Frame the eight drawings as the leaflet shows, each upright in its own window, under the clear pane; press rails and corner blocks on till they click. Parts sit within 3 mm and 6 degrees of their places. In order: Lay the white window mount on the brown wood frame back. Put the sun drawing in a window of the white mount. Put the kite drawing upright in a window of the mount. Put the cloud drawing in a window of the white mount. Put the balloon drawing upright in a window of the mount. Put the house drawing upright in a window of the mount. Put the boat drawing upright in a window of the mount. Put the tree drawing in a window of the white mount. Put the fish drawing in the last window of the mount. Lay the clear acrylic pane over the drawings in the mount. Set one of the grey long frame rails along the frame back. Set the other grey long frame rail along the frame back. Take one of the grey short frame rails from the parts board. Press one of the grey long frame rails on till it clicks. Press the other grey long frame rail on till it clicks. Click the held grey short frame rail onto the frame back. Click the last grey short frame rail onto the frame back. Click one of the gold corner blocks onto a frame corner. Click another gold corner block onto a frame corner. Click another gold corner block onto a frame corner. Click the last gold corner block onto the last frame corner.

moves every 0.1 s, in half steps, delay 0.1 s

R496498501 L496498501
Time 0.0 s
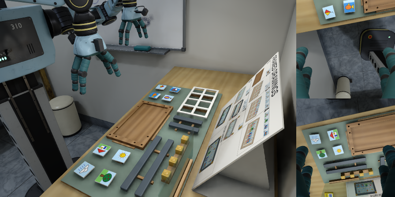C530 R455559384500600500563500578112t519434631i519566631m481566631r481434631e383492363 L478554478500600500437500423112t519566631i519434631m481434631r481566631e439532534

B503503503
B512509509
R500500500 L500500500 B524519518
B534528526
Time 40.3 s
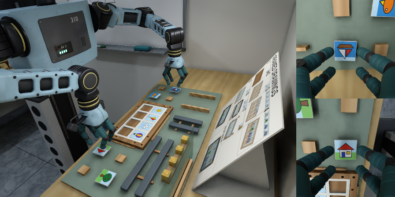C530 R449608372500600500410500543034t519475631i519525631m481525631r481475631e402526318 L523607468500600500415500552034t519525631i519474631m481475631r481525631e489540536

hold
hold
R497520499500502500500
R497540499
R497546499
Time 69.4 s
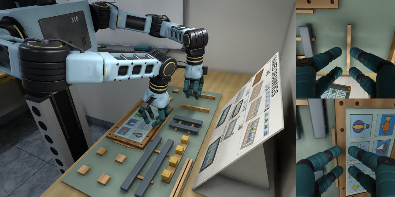C530 R494606390483598510414480547007t519488630i519511629m481511629r481489629e441533344 L536601424500600500547500588011t519514631i519486631m481487631r481513631e507547495

R497490345488500479500t500494502i500508503m500508503r500493503
R497496350488498479500t500493503i500510504r500492503
R497504369488498484500m500509503r500492503
R499510397491500486500
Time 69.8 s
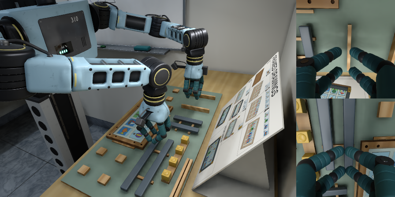C530 R494605366494600504412493547004t519489630i519509629m481509629r481491629e430529332 L536601424500600500547500588011t519514631i519486631m481487631r481513631e507547495

R498510437i500502501m500502501
R498508468497500497500r500500501
hold
Rm500499500
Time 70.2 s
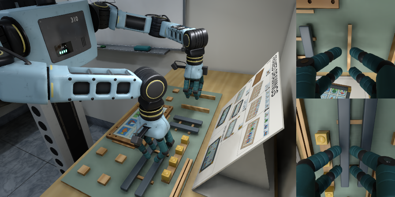C530 R495606352500600501412500547011t519486631i519514631m481514631r481486631e425529328 L536601424500600500547500588011t519514631i519486631m481487631r481513631e507547495

hold
hold
R498520501
R498540501499502498500
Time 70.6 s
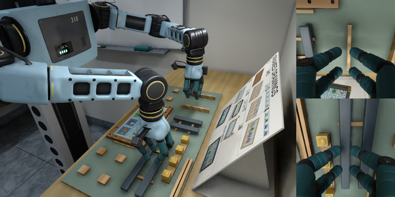C530 R495606352500600500412500547011t519486631i519514631m481513631r481487632e425530328 L536601424500600500547500588011t519514631i519486631m481487631r481513631e507547495

R498546501e513516509
R499536503
R499520503
hold
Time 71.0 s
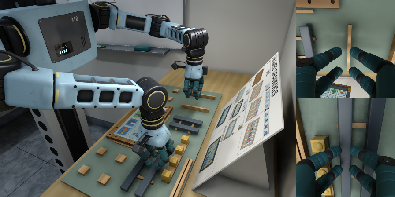C530 R495613352500600500412500548011t519486631i519514631m481513631r481487632e426532329 L536601424500600500547500588011t519514631i519486631m481487631r481513631e507547495

hold
hold
Rt500505500i500496500m500495500r500506499
hold
Rt500505500i500495500m500495500r500506500
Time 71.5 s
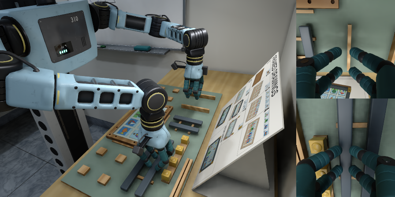C530 R495614352500600500412500548008t519489631i519512631m481512631r481489631e426532329 L536601424500600500547500588011t519514631i519486631m481487631r481513631e507547495

Rt500501500i500495500m500494500r500501500
Rt500502499i500498499m500497499r500503499
R497502499t500506497i500492496m500491495r500509495
Rt500511495i500486493m500485492r500516492
Rt500512494i500484492m500483491r500518491
R498498501
R498488501t500511495
R498474505
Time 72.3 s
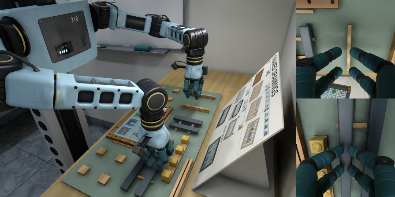C530 R495614352500600500412500548004t519490631i519511631m481510631r481490631e426532329 L536601424500600500547500588011t519514631i519486631m481487631r481513631e507547495

R497464528
R499462560
R500466597
R503474626
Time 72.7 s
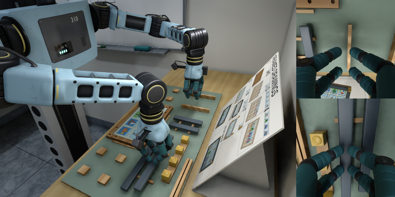C530 R495609355501600500412501548004t519490631i519511631m481510631r481490631e426530329 L536601424500600500547500588011t519514631i519486631m481487631r481513631e507547495

R503482644
R501488651
R500492654
R501498649
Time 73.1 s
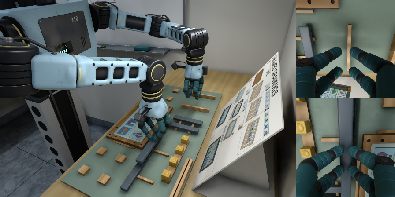C530 R496606376500600499412501548004t519490631i519511631m481510631r481490631e434529336 L536601424500600500547500588011t519514631i519486631m481487631r481513631e507547495

R500508630
R500514601
R498512563
R499506531
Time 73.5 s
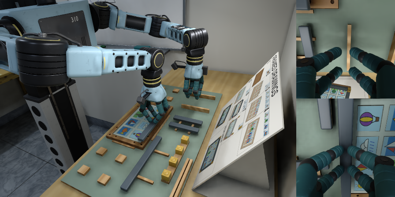C530 R496607398500600499412500548004t519490631i519511631m481510631r481490631e443530347 L536601424500600500547500588011t519514631i519486631m481487631r481513631e507547495

hold
hold
R497500499
hold
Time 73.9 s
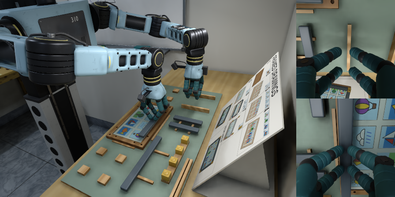C530 R496608402500600499412500548004t519490631i519511631m481510631r481490631e445531350 L536601424500600500547500588011t519514631i519486631m481487631r481513631e507547495

R499502498
R505508496
R506512495
R505512496
R501510497
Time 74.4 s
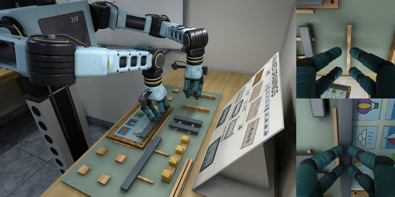C530 R497609402500600500412500548004t519490631i519511631m481510631r481490631e445532350 L536601424500600500547500588011t519514631i519486631m481487631r481513631e507547495

R499510498
R497512499
R497514499
R497512499
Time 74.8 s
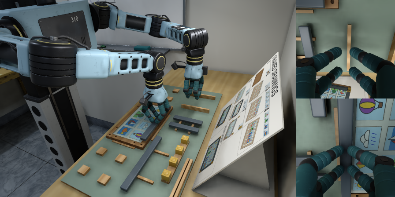C530 R497611402500600500412500548004t519490631i519511631m481510631r481490631e445533350 L536601424500600500547500588011t519514631i519486631m481487631r481513631e507547495

hold
hold
R497512499500500500500
R497520499
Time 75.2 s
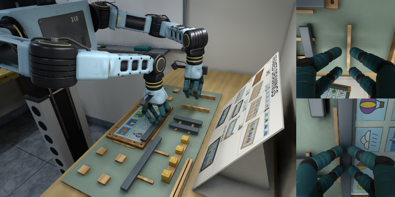C530 R497612402500600500412500548004t519490631i519511631m481510631r481490631e445534351 L536601424500600500547500588011t519514631i519486631m481487631r481513631e507547495

R497526499
R497528499
R497528499
R497526499
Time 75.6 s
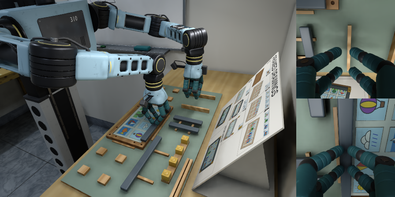C530 R497612402501600500412501548004t519490631i519511631m481511631r481490631e445534351 L536601424500600500547500588011t519514631i519486631m481487631r481513631e507546495

R497516499
R497506499
R497502499
hold
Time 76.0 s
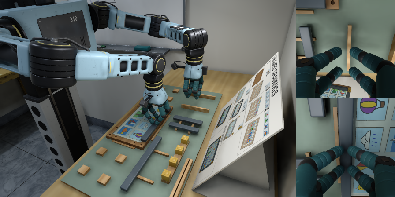C530 R497612402500600500412501548005t519490631i519511631m481511631r481490631e445534351 L536601424500600500547500588011t519514631i519486631m481487631r481513631e507547495

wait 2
Rt500510496i500485494m500484493r500515493
R497500499t500505498i500492497m500491496r500508496
Rt500498499i500500499m500500499r500499499
R497496499t500496500i500503500m500503500r500496500 L496500495
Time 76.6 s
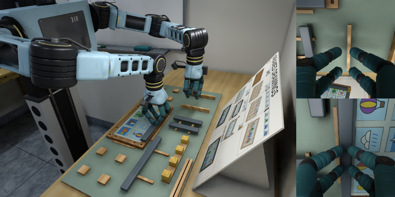C530 R497612402500600500412500548005t519490631i519511631m481511631r481490631e445534351 L536601424500600500547500588011t519514631i519486631m481487631r481513631e507547495

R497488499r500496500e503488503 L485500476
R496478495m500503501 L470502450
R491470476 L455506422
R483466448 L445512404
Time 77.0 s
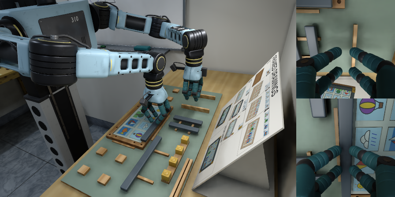C530 R497610401500600499412500548011t519487631i519513631m481513631r481486631e445532350 L534602419500600500547500588011t519514631i519486631m481487631r481513631e507547493

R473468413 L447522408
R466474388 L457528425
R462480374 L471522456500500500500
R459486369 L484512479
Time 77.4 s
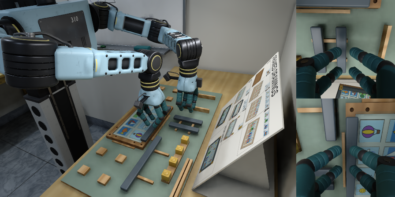C530 R494606388501600500412501548011t519486631i519514631m481514631r481486631e439529342 L526605406500600500547500588011t519514631i519486631m481487631r481513631e506549480

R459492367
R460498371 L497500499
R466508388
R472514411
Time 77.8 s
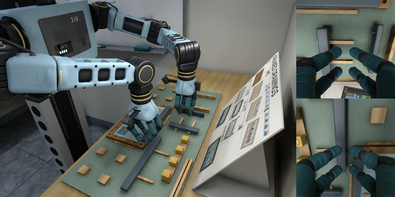C530 R487604367501600500412501548011t519486631i519514631m481514631r481486631e426527329 L525606404500600500547500588011t519514631i519486631m481487631r481513631e505550478

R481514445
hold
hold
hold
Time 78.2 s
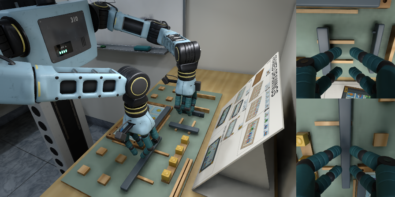C530 R485606357500600500412500548011t519486631i519514631m481514631r481486631e419528325 L525606404500600500547500588011t519514631i519486631m481487631r481513631e505550478

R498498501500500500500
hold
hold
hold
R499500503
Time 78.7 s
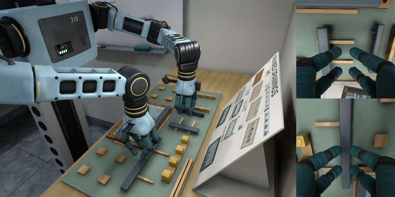C530 R485606357500600500412500548011t519486631i519514631m481514631r481486631e419528325 L525606404500600500547500588011t519514631i519486631m481487631r481513631e505550478

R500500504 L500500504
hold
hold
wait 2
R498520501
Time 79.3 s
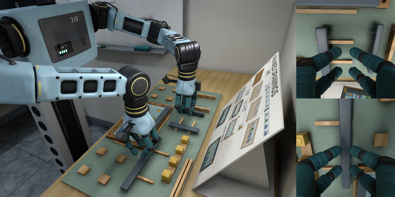C530 R485606357500600500412500548011t519486631i519514631m481514631r481486631e419528325 L525606404500600500547500588011t519514631i519486631m481487631r481513631e505550478

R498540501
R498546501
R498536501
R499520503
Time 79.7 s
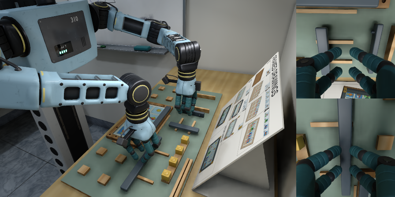C530 R485612357500600500412500548011t519486631i519514631m481514631r481486631e420530325 L525606404500600500547500588011t519514631i519486631m481487631r481513631e505550478

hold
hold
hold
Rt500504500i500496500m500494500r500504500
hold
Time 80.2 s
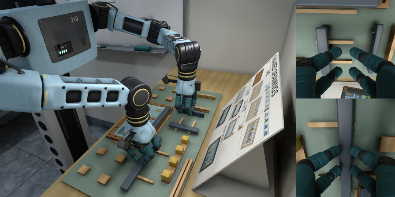C530 R485614358500600500412500548011t519486631i519513631m481514631r481486631e421531326 L525606404500600500547500588011t519514631i519486631m481487631r481513631e505550478

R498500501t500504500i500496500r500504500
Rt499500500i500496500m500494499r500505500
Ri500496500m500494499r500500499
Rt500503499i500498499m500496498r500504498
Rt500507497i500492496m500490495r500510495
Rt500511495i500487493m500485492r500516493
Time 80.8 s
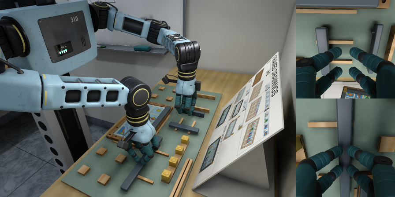C530 R485614358500600500412500548005t518489631i519509631m481509631r481488631e421531326 L525606404500600500547500588011t519514631i519486631m481487631r481513631e505550478

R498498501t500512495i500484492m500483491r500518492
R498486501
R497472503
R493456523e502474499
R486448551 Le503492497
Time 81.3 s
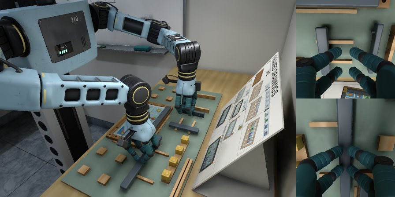C530 R485611358500600500412500548004t518489631i519510631m481509631r481489631e420531325 L526606404500600500547500588011t519514631i519486631m481487631r481513631e505550478

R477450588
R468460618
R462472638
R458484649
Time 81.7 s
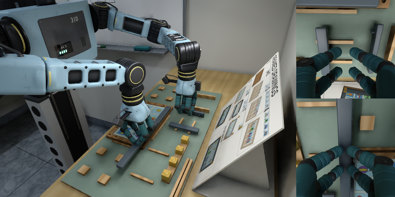C530 R481604371501600500412501548004t518489631i519509631m481509631r481489631e422526327 L525606404500600500547500588011t519514631i519486631m481487631r481513631e506549478

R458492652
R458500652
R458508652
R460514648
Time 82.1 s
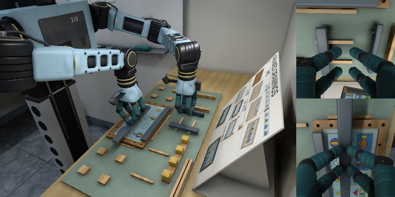C530 R475603395500600499412501548004t518489631i519509631m481509631r481489631e432526334 L526606404500600500547500588011t519514631i519486631m481487631r481513631e506549478

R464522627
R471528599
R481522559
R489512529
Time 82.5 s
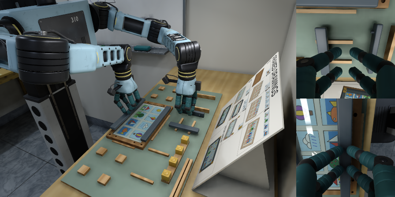C530 R470607415500600499412501548004t518489631i519510631m481509631r481489631e443529346 L526606404500600500547500588011t519514631i519486631m481487631r481513631e506549478

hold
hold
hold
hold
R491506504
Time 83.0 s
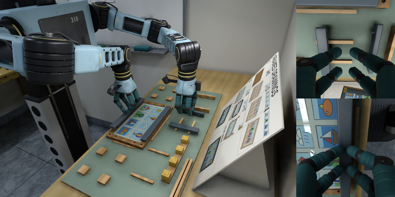C530 R469608417500600500412500548004t518489631i519509631m481509631r481489631e444531349 L526606404500600500547500588011t519514631i519486631m481487631r481513631e506549478

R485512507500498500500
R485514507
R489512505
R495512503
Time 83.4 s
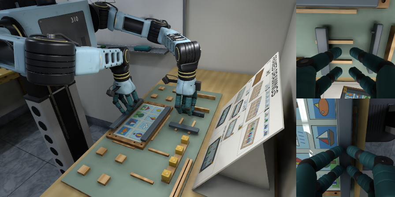C530 R468609418500600500412500547004t518489631i519509631m481509631r481489631e444531349 L526606404500600500547500588011t519514631i519486631m481487631r481513631e506549478

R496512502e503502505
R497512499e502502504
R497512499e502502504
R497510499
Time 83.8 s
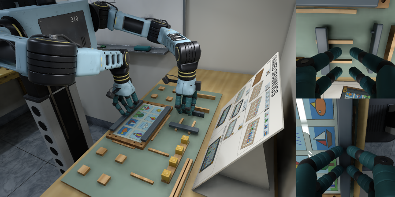C530 R467611418500600500412500547004t518489631i519509631m481509631r481489631e445532350 L526606404500600500547500588011t519514631i519486631m481487631r481513631e506549478

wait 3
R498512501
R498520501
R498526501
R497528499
